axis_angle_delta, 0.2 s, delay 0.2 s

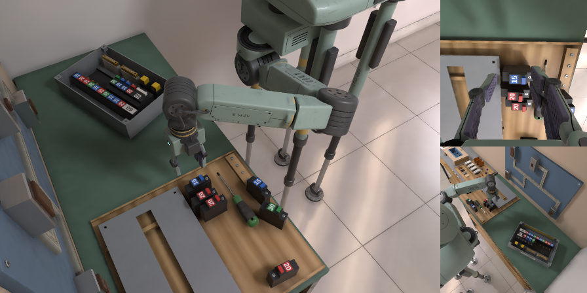R 582 184 141, 0 -1 -100, -100 2 0, 54. Base. Camera 792 680 923, -32 -51 -80, -84 54 -1

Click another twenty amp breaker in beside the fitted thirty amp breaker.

position: -0.3 5.8 -2.2; rotation: 0.26 0.05 -0.97 2.6
